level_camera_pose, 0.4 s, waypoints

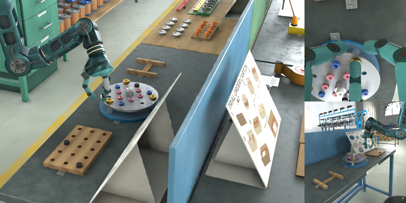R -175 822 1453, 0 100 1, -58 0 81, 28, tips 0 -22 153, 19 11 153, -19 11 153. Base. Camera 940, 1 50 86, 100 -1 0
R456706613500600501442500581028t500500500i500500500m500500500 B500500500

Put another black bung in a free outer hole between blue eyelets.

R436709582500600500449500586028
